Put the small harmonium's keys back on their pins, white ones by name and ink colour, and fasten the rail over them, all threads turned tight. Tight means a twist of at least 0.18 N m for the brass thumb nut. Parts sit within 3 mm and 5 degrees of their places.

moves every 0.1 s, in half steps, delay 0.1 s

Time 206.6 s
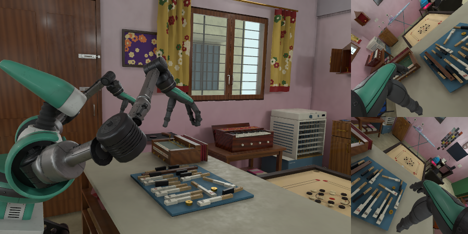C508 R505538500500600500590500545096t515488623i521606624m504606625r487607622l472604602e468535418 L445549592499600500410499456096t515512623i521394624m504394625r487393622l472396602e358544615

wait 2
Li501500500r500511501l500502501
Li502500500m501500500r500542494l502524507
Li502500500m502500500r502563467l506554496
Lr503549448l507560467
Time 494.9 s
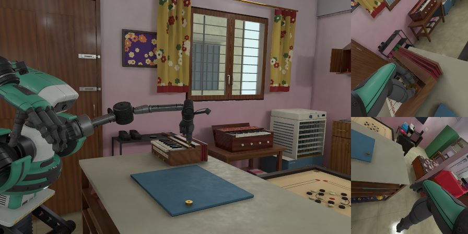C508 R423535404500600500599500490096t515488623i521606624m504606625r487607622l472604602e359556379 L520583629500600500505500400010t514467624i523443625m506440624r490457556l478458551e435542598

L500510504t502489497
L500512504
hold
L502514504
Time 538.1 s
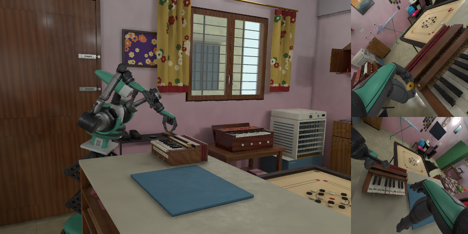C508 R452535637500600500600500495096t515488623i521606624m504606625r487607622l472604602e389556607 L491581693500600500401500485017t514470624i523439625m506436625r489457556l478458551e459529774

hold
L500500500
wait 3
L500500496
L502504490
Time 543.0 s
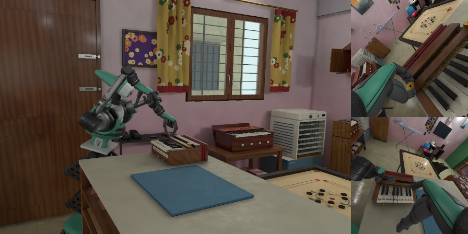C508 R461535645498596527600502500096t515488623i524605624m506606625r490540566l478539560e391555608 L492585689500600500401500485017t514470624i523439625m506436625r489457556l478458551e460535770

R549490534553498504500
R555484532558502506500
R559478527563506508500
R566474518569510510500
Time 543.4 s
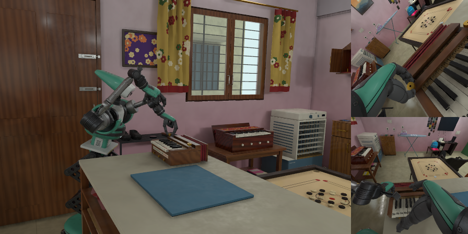C508 R470533652494582557600505502096t515488623i524605624m506606625r490540566l478539560e393555608 L492585689500600500401500485017t514470624i523439625m506436625r489457556l478458551e460535770

R571470506576514511500e514512498
R580468491581520513500e518516500 Le504504498
R590468471585524517500e515514499
R599472447590528522500
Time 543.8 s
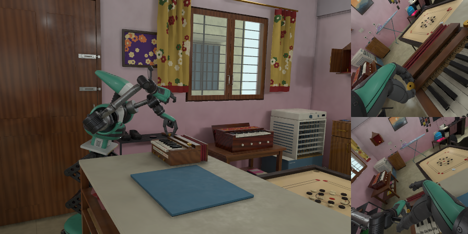C508 R485525655496541591599514498096t515488623i524605624m506606625r490540566l478539560e397557608 L492585689500600500401500485017t514470624i523439625m506436625r489457556l478458551e461535770

R605478426599534526500
R610486424610534537500
R608486447624526548500
R595490486631510558500e528522507
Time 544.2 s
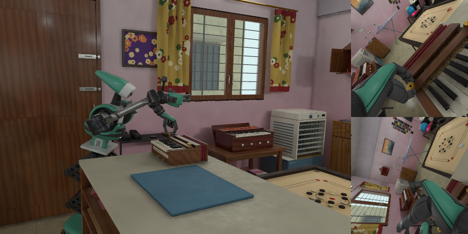C508 R508517642516472595593537495096t515488623i524605624m506606625r490540566l478539560e401559608 L492585689500600500401500485017t514470624i523439625m506436625r489457556l478458551e460535771

R579498522633494561500e535536508
R570516545631482567500
R564538556630476574500
R559562569629472581500
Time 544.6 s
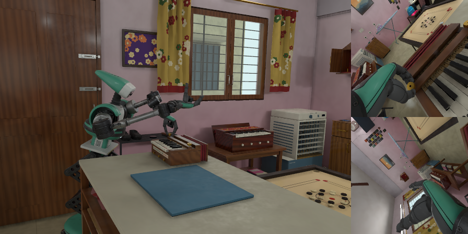C508 R530516642548418530563556554096t515488623i524605624m506606625r490540566l478539560e409566610 L492585689500600500401500485017t514470624i523439625m506436624r489457556l478458551e460535770

R554592581627472586500
R542618593626474593500
R527638604623480601500
R513646607612490606500e537516518 Lt501488496i500503499
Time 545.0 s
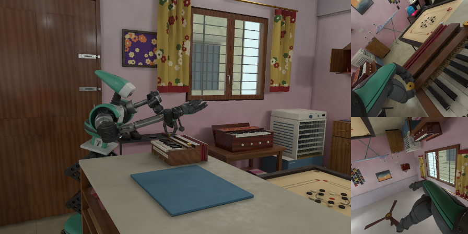C508 R542539658591462482523509597096t515488623i524605624m506606625r490540566l478539560e416572613 L492585689500600500401500485017t514470624i523439625m506436624r489457556l478458551e460535770

R508628582584504600500e539496517
R514582529542520580500
R522534476499528560500
R518498449476526549500e542446520
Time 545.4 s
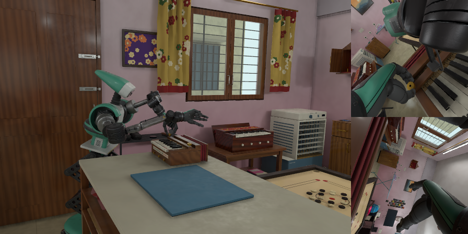C508 R544564671592530476532477592096t515488623i524605624m506606625r490540566l478539560e423571616 L492585689500600500401500485017t514469624i524438625m506436625r489457556l478458551e460534770

R507480444470520545500e533436518
R491470449469516543500e530434521
R477464456469512543500e526436523
R463464458476508547500e517434521
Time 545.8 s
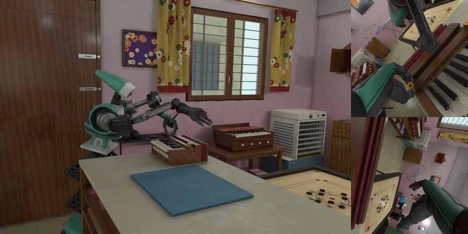C508 R546562660573551454549508587096t515488623i524605624m506606625r490540566l478539560e431559620 L492585689500600500401500485017t514469624i524438625m506436625r489457556l478458551e460534770

R449478458485504553500e509436518
R443496463501502555500e501448513
R443520472516502552500e497466508 Le498498501
R449528480527502547500e493476503
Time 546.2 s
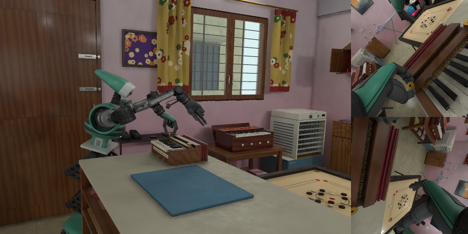C508 R533559650546571447542535584096t515488623i524605624m506606625r490540566l478539560e432544624 L492585689500600500401500485017t514469624i524438625m506436625r489457556l478458551e460534770

R455528484531504543500e496486500 Lt501489498i499505499e501506502
R459516488532504536500e494486501
R459514493532502531500e493490499
R463502493532500525500e492494497
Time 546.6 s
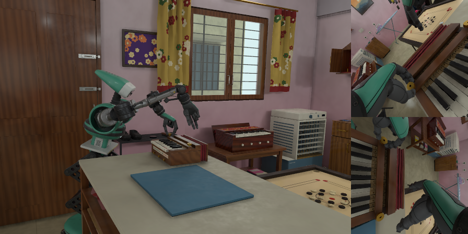C508 R524564648525589462534529589096t515488623i524605624m506606625r490540566l478539560e431542624 L492585689500600500401500485017t514470624i523439625m506436625r489457556l478458551e460534771

R469496495528500522500e493494499
R471494496526500519500e497492499
R476488496523500516500e496496500
R479488497521500512500e497496499
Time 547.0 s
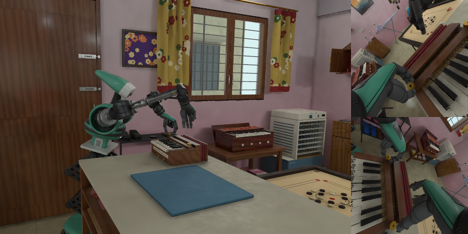C508 R516564647509598482530515594096t515488623i524605624m506606625r490540566l478539560e430540623 L492585689500600500401500485017t514470625i523439625m506436625r489457556l478458551e460535771

R483490497518500509500e497496499
R486488498515500508500e496496500
R488490499511500506500e497498499
R493492499509500505500e498498501
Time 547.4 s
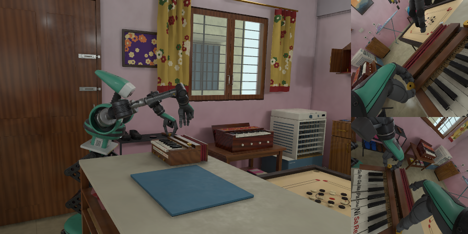C508 R512562647502600495530504595096t515488623i524605624m506606625r490540566l478539560e429540623 L492585689500600500401500485017t514470625i523439625m506436625r489457556l478458551e460535770

R495496498505500502500e500496500
R497496499503500501500e500498500
hold
hold
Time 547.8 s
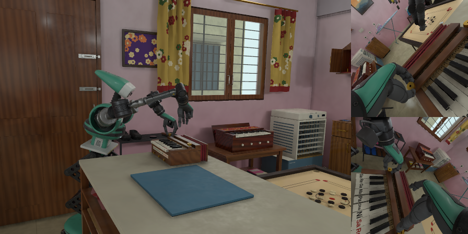C508 R511561647500600500530500596096t515488623i524605624m506606625r490540566l478539560e429539623 L492585689500600500401500485017t514470625i523439625m506436625r489457556l478458551e460534770

hold
R501502497i500498501
R507510486500504500500t500506501i500491501m500494500 L497500499t502488496m501506498
R512522470500508500500t500511501i500486501m500488500 L497502499
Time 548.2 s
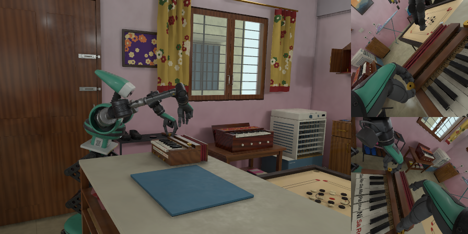C508 R511561647500600500530500595096t515488623i524604625m506606625r490540566l478539560e429540623 L492585689500600500401500485017t514470625i523439625m506436625r489457556l478458551e460534770

R521544450500512500500t500511501i500488500m500488500 L497504499
R526562439500516500500t500512500i500490500m500488500 L499506498498504501500
R526570439500518500500t500512500i500489500m500488500 L499504498498526501500
R525566444500516500500t500512500i500489500m500488500 L497502499500552500500t502489497
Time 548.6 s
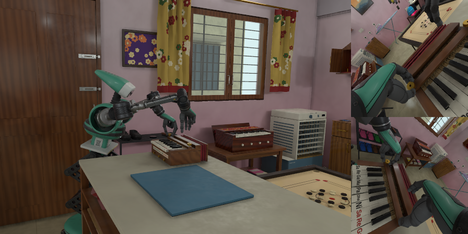C508 R515570638500600500537500593074t515501624i524589626m506592625r490540566l478539560e430543623 L492586689500600500401500485017t515469624i523439625m507435625r489457556l478458551e461535771

R517550457499512498500t500512500i500489500m500488500 L497498499500580500500
R511534473499508498500t500511500i500489500m500488500 L497500499500602500500e520520585
R507518486t500510500i500494500m500495500e503500501 L497500499500612500500
R502506495t500502500i500496500m500495500 L496498500500612500500
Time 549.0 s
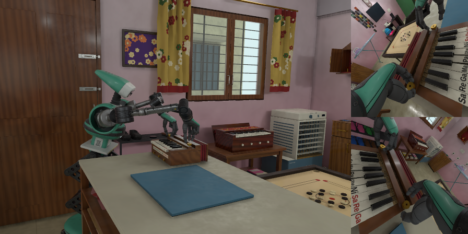C508 R519581629500600500546500589043t515516624i524574626m506576625r490540566l478539560e432548622 L491586689500600500407500538017t515470624i523439625m507436625r489457556l478458551e464538784

Rt500503500 L496498500500612500500
Ri500497499 L497500499500610500500
Rt500501500i500500499 L498500501500608500500
Rt500502500i500501500m500499500 L498500501500608500500
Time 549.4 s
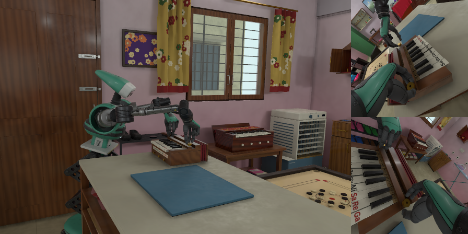C508 R520582628500600500546500589034t515521624i524570625m506571625r490540566l478539560e432547623 L491586690500600500463499593017t515470624i523440625m507437625r489457556l478458551e468549794

L497500499500594500500e503536454
L497500499500576500500t500490498i499503499m499504499
L496498500500546500500t500496499i500501500m500501500
Lt499500500i500499500m500499500
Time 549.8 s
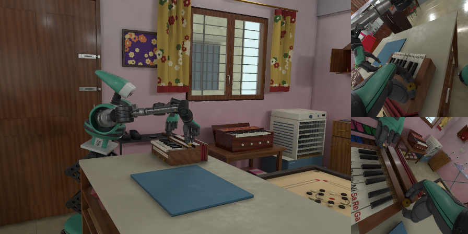C508 R520582628500600500546500589032t515523625i524571625m506570625r490540566l478539560e432547623 L491586690500600499528501596017t517471625i523440625m507437624r489457556l478458551e469558786

L497498499502504499500t499500500m501498500
Lt499501500i500498500m500497500
Lt500501499i500497500m500497500
Lt500503499i500494500m500495500r500500501
